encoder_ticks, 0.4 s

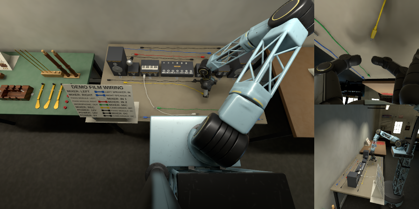R joints 38 71 27 115 88 -49 -91, 500 -212 81, -22 -35 -91, 91 -42 -6, 23, tips 0 -25 157, 30 124 158, 0 22 160, -30 122 159. Torso joints 787. Base. Head 0 69. Camera -4 203 1112, 36 0 -93, 0 -100 0
2478,2857,2352,3353,3055,1486,1013,23,0,-25,157,30,124,158,0,22,160,-30,122,159,787,0,0,2048,2048,2830

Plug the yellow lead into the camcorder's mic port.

2442,2878,2337,3343,2982,1477,1167,23,0,-24,157,30,125,157,0,22,160,-30,125,156,787,0,0,2048,2048,2829
